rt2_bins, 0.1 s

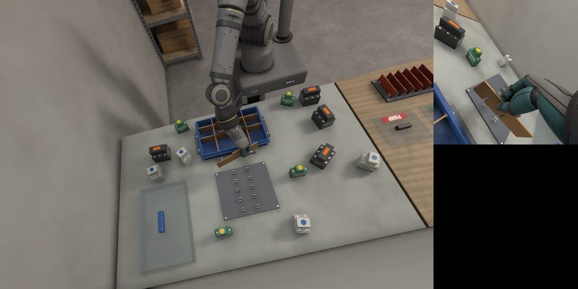R 469 -168 126, 0 -1 -100, 97 24 0, 0, tips 13 34 105, 18 45 106, 4 45 106. Base. Camera 781 -211 773, -48 -5 -87, 19 97 -17

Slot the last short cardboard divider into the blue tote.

0 121 127 128 129 129 143 255 129 127 128 128 128 128 128 127 127 128 128 128
